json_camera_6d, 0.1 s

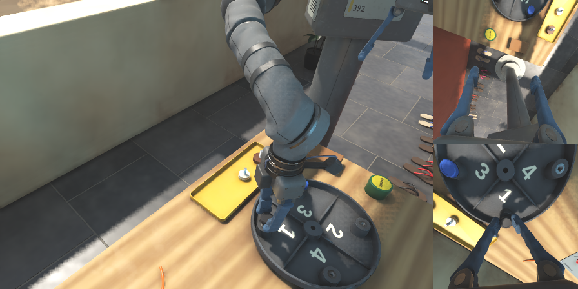R 108 152 641, -6 74 67, 22 66 -72, 29. L 406 -185 695, -7 74 66, -86 -39 34, 124. Camera 1397, 7 -74 -66
{"right": {"position": [0.108, 0.152, 0.641], "rotation": [0.974, -0.098, 0.203, 0.216, 0.663, -0.717], "gripper": 0.029}, "left": {"position": [0.406, -0.185, 0.695], "rotation": [-0.510, 0.545, -0.665, -0.857, -0.387, 0.341], "gripper": 0.124}}

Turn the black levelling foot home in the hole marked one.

{"right": {"position": [0.107, 0.152, 0.640], "rotation": [0.908, 0.325, -0.265, -0.414, 0.586, -0.697], "gripper": 0.024}, "left": {"position": [0.406, -0.185, 0.695], "rotation": [-0.510, 0.545, -0.665, -0.857, -0.386, 0.341], "gripper": 0.124}}
